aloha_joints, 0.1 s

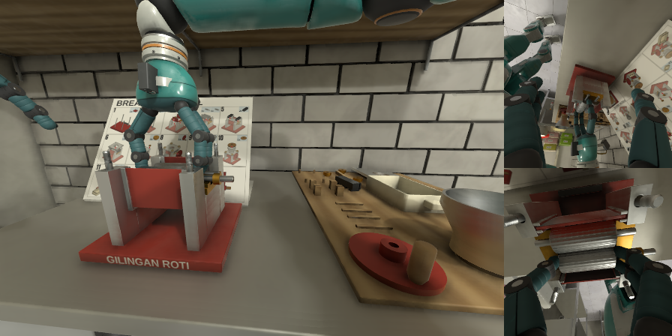R joints 105 33 -77 74 -72 90 3, 481 1 124, -12 6 -99, -49 -87 1, 78, tips 0 -50 145, 12 44 146, -12 46 147. L joints 83 60 -45 79 -72 99 33, 516 204 194, -6 -42 -91, 99 -13 0, 126, tips 0 75 146, 12 -74 147, -12 -74 147. Torso joints 481. Base. Head -20 14. Camera 196 -32 186, 91 -33 -24, -34 -94 0
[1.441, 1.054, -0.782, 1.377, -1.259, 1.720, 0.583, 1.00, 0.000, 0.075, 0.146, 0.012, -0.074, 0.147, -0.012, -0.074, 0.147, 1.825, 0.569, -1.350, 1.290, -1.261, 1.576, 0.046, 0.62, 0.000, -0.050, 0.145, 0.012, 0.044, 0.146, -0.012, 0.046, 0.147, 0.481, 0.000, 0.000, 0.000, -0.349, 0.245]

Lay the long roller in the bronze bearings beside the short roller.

[1.441, 1.055, -0.782, 1.378, -1.258, 1.720, 0.583, 1.00, 0.000, 0.075, 0.146, 0.012, -0.074, 0.146, -0.012, -0.073, 0.147, 1.825, 0.572, -1.347, 1.291, -1.259, 1.575, 0.045, 0.50, 0.000, -0.015, 0.139, 0.012, 0.017, 0.142, -0.012, 0.018, 0.143, 0.481, 0.000, 0.000, 0.000, -0.349, 0.244]
